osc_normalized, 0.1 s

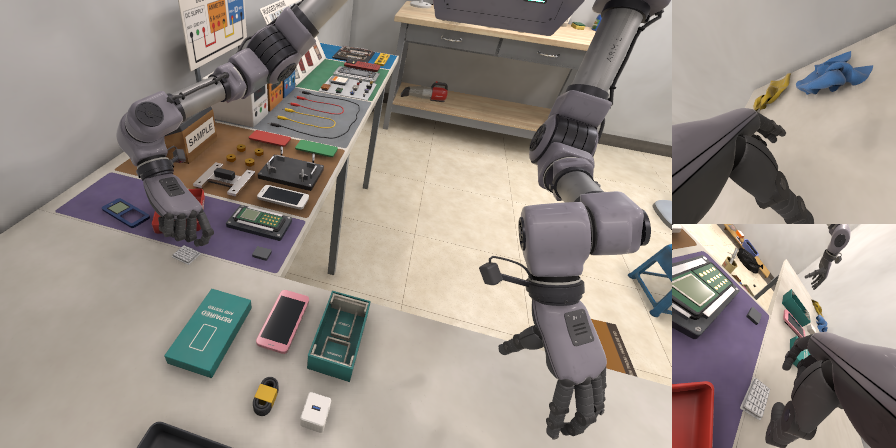R 502 -488 45, 32 -1 -95, 25 96 8, 28, tips 15 17 109, 24 77 110, 5 43 74, -11 40 66, -27 38 59. L 619 152 97, 1 0 -100, -83 -55 -1, 96, tips 15 12 123, 26 -105 124, 5 -106 125, -16 -106 122, -40 -102 103. Base. Camera 942 -80 585, -74 -17 -65, -29 96 8

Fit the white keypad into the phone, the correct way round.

[0.001, -0.010, -0.028, -0.002, 0.000, -0.008, 0.41, 0.000, 0.000, 0.000, 0.000, 0.000, 0.000, 0.000, 0.000, 0.000, 0.000, 0.000, 0.000, 0.000, 0.000, 0.000, 0.000, 0.000, 0.000, 0.000, 0.000, 0.000, -1.00, 0.000, 0.000, 0.000, 0.000, 0.000, 0.000, 0.000, 0.000, 0.000, 0.000, 0.000, 0.000, 0.000, 0.000, 0.000, 0.000, 0.000, 0.000]
